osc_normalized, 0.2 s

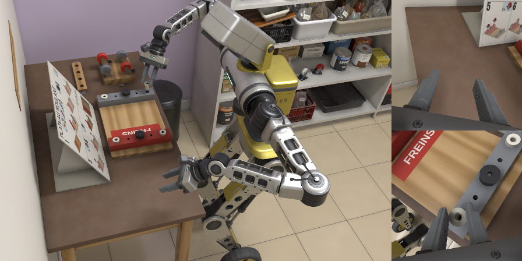R 368 -277 925, 37 44 -82, 77 -64 0, 25. L 403 305 969, 73 -30 -61, -37 -93 0, 50. Base. Camera 628 1261 2169, -22 -68 -70, -97 23 8

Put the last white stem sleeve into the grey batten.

[-0.005, -0.003, -0.051, 0.000, 0.000, 0.000, 1.00, 0.000, 0.000, 0.000, 0.000, 0.000, 0.000, 0.09, 0.000, 0.000, 0.000]
